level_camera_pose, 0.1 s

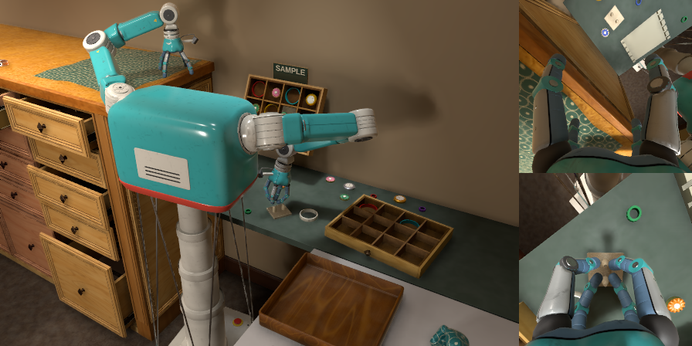R 38 956 1457, -23 97 -10, 34 18 92, 21, tips 0 -19 122, 15 0 121, 0 15 121, -15 0 121. L -340 560 1795, 0 100 0, 90 0 -43, 126, tips 0 73 123, 73 0 123, 0 -73 123, -73 0 123. Base. Camera 1021, -1 50 87, 100 2 0
R509739614477597490534518592021t500500500i500500500m500500500r500500500 L415640699500600500590500457126t500500500i500500500m500500500r500500500 B500500500

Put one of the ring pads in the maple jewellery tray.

R509740614477597490534518592026t500500501i504500501m500505501r495500501
